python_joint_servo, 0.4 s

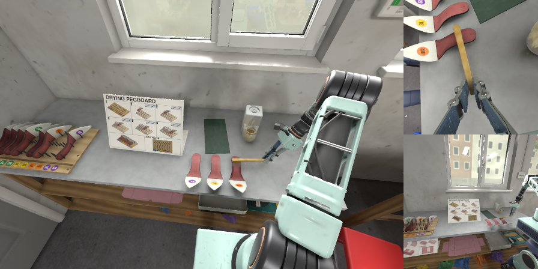R joints 24 61 -5 80 24 65 47, 488 -139 52, -20 45 -87, 98 5 -20, 13. Torso joints 409. Base. Head 6 49. Camera -3 143 762, 66 7 -75, 10 -99 0
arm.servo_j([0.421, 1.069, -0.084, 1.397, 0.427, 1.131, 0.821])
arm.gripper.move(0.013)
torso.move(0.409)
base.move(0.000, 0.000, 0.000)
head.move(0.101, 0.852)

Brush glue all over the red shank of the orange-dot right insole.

arm.servo_j([0.382, 1.182, -0.098, 1.171, 0.408, 1.252, 0.913])
arm.gripper.move(0.009)
head.move(0.098, 0.850)
